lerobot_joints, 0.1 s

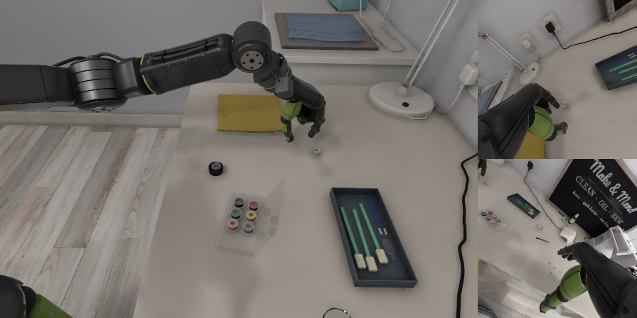R joints 111 30 -79 123 -100 100 -90, 398 -56 215, 0 0 -100, 100 0 0, 96, tips 15 -12 123, 21 106 124, 4 106 125, -13 107 122, -28 104 102. L joints 66 39 -38 58 40 -71 22, 676 419 61, 4 -1 -100, -96 -29 -4, 19, tips 15 -23 124, 15 -71 126, 6 -43 74, -10 -41 66, -22 -39 60. Torso joints 251. Camera 544 -120 465, 0 75 -66, 100 1 2
{"right_j1.pos": 111.0, "right_j2.pos": 30.0, "right_j3.pos": -79.3, "right_j4.pos": 122.6, "right_j5.pos": -100.4, "right_j6.pos": 99.6, "right_j7.pos": -89.6, "right_grip.pos": 100, "right_thumb_x.pos": 14.9, "right_thumb_y.pos": -12.0, "right_thumb_z.pos": 123.1, "right_index_x.pos": 21.1, "right_index_y.pos": 105.6, "right_index_z.pos": 124.2, "right_middle_x.pos": 3.9, "right_middle_y.pos": 106.3, "right_middle_z.pos": 125.3, "right_ring_x.pos": -12.5, "right_ring_y.pos": 106.7, "right_ring_z.pos": 121.6, "right_little_x.pos": -28.2, "right_little_y.pos": 104.4, "right_little_z.pos": 102.2, "left_j1.pos": 66.4, "left_j2.pos": 38.9, "left_j3.pos": -38.0, "left_j4.pos": 58.2, "left_j5.pos": 40.0, "left_j6.pos": -71.4, "left_j7.pos": 21.9, "left_grip.pos": 20, "left_thumb_x.pos": 15.3, "left_thumb_y.pos": -22.9, "left_thumb_z.pos": 124.5, "left_index_x.pos": 15.1, "left_index_y.pos": -71.0, "left_index_z.pos": 125.6, "left_middle_x.pos": 5.8, "left_middle_y.pos": -43.1, "left_middle_z.pos": 74.2, "left_ring_x.pos": -10.2, "left_ring_y.pos": -40.6, "left_ring_z.pos": 65.9, "left_little_x.pos": -21.6, "left_little_y.pos": -39.2, "left_little_z.pos": 59.7, "t1.pos": 251.2}

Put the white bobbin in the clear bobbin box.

{"right_j1.pos": 111.0, "right_j2.pos": 30.0, "right_j3.pos": -79.2, "right_j4.pos": 122.6, "right_j5.pos": -100.4, "right_j6.pos": 99.6, "right_j7.pos": -89.6, "right_grip.pos": 100, "right_thumb_x.pos": 14.9, "right_thumb_y.pos": -12.0, "right_thumb_z.pos": 123.1, "right_index_x.pos": 21.1, "right_index_y.pos": 105.6, "right_index_z.pos": 124.3, "right_middle_x.pos": 3.9, "right_middle_y.pos": 106.3, "right_middle_z.pos": 125.3, "right_ring_x.pos": -12.6, "right_ring_y.pos": 106.7, "right_ring_z.pos": 121.6, "right_little_x.pos": -28.2, "right_little_y.pos": 104.3, "right_little_z.pos": 102.2, "left_j1.pos": 71.8, "left_j2.pos": 33.3, "left_j3.pos": -38.9, "left_j4.pos": 43.6, "left_j5.pos": 38.2, "left_j6.pos": -65.2, "left_j7.pos": 17.1, "left_grip.pos": 20, "left_thumb_x.pos": 15.3, "left_thumb_y.pos": -22.7, "left_thumb_z.pos": 124.5, "left_index_x.pos": 14.9, "left_index_y.pos": -70.7, "left_index_z.pos": 125.6, "left_middle_x.pos": 5.7, "left_middle_y.pos": -43.2, "left_middle_z.pos": 74.5, "left_ring_x.pos": -10.2, "left_ring_y.pos": -40.6, "left_ring_z.pos": 65.7, "left_little_x.pos": -21.0, "left_little_y.pos": -39.1, "left_little_z.pos": 59.1, "t1.pos": 251.2}
